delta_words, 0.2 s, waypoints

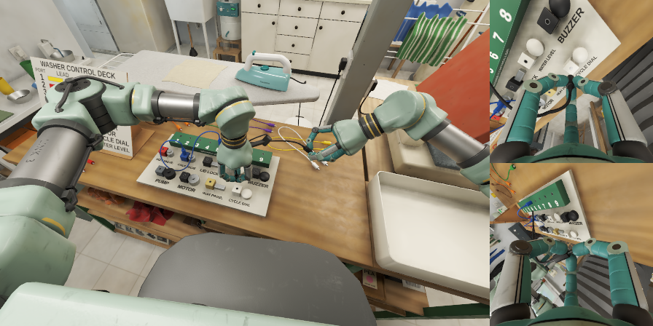R 187 434 381, -70 71 8, 25 35 -90, 10, tips 0 -15 132, 9 5 131, -11 7 132. L -26 481 335, 0 100 0, 80 0 -60, 7, tips 0 11 146, 12 -6 144, -9 -5 146. Base. Camera 1408, 0 78 63, 100 0 0

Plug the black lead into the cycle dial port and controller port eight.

R right 0 close 10t500506496i500499500m504493496 L right 1 down 12 near 1 tipleft 1 open 12t499474483i478516483m525523476 B500500500
